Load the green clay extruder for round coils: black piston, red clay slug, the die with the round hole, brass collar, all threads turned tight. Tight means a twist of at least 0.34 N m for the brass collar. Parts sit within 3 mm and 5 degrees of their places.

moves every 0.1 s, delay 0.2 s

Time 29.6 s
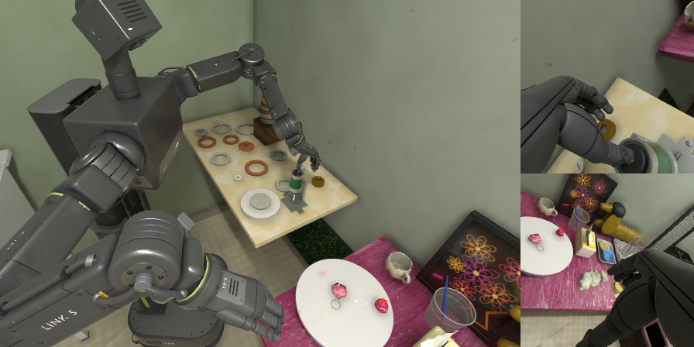C541 R496608293500600500600500495080t513490603i518589604m503590605r489590602l476588586e407597280 L547655439497600498402497480046t516492606i518433605m503433605r490433602l477432592e494578496

L500501502t501500499
Lt500498499
L499500501t499497500
Lt498496500
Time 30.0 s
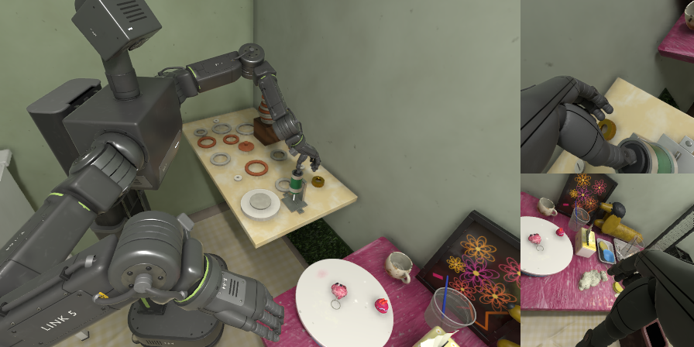C541 R496608293500600500600500495080t513490603i518589604m503590605r489590602l476588586e407597280 L547655439498600499402497479048t517494605i518433605m503433605r490433602l477432592e494578496

Lt497495500
L499499501
L498497502t497496499
L497495502501500499500
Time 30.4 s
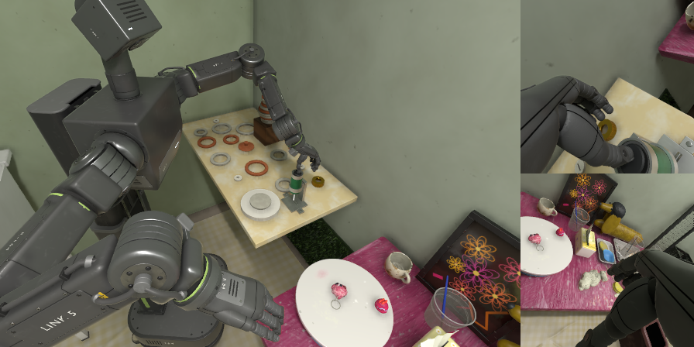C541 R496608293500600500600500495080t513490603i518589604m503590605r489590602l476588586e407597280 L547655439498600499402498479044t515490605i518433605m503433605r490433602l477432592e494578496

L496496502501500498500t499499500
L496499501501500498500
L497502501t500501500
L498504501
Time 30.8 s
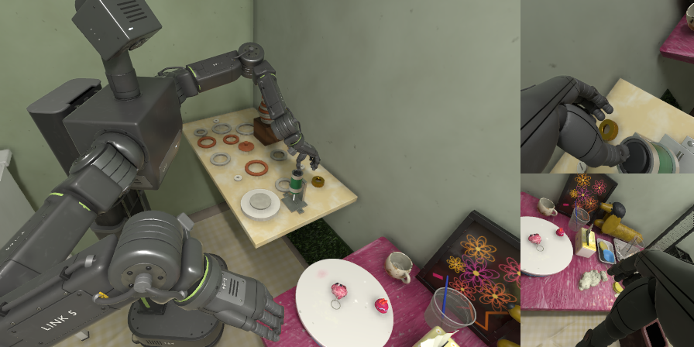C541 R496608293500600500600500495080t513490603i518589604m503590605r489590602l476588586e407597280 L546654439500600500402500479042t513487605i518433605m503433605r490433602l477432592e493577497

L499505501
L499506501
L499506501
L499508501
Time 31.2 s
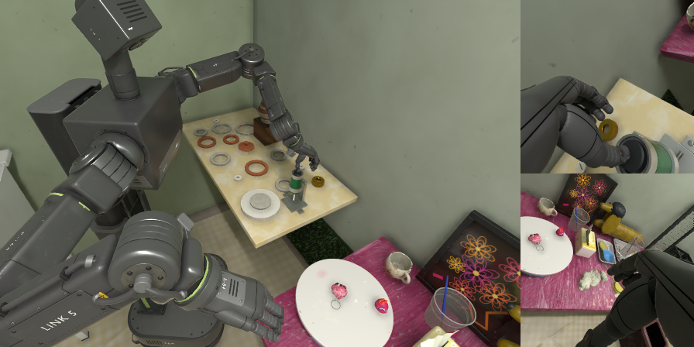C541 R496608293500600500600500495080t513490603i518589604m503590605r489590602l476588586e407597280 L546655439500600500402500479042t512488604i518433605m503433605r490433602l477432592e493578497

L499510502
L500511502t501501501
hold
R501499502 L500509502
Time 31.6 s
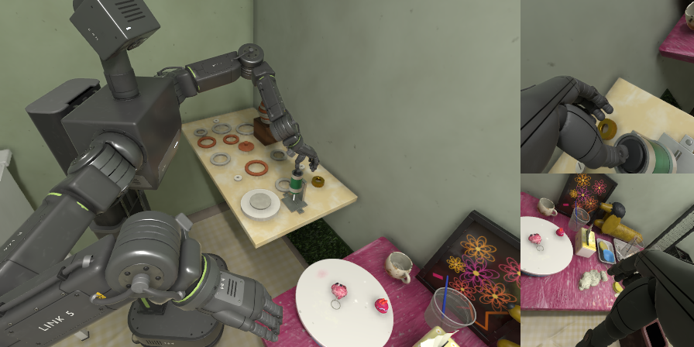C541 R496608293500600500600500495080t513490603i518589604m503590605r489590602l476588586e407597280 L546656439499600499402499480042t512488604i518433605m503433605r490433602l477432592e494579497

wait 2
Lt502499501
L499508502t502499501
L499510502t502498501
L499512502e503505495
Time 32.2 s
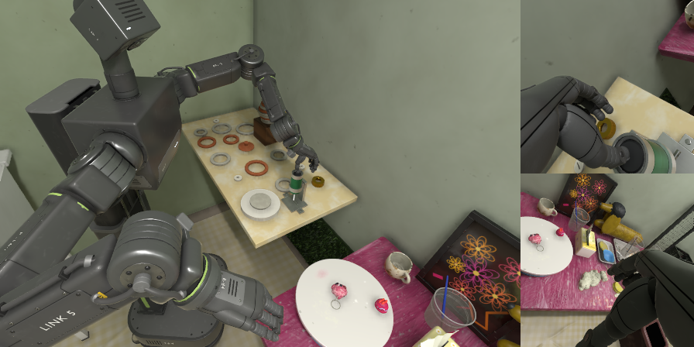C541 R496608293500600500600500495080t513490603i518589604m503590605r489590602l476588586e407597280 L546656439499600499402499479043t512489604i518433605m503433605r490433602l477432592e494579496

L499514502e503504495
L500513502
L499513502
L499513502
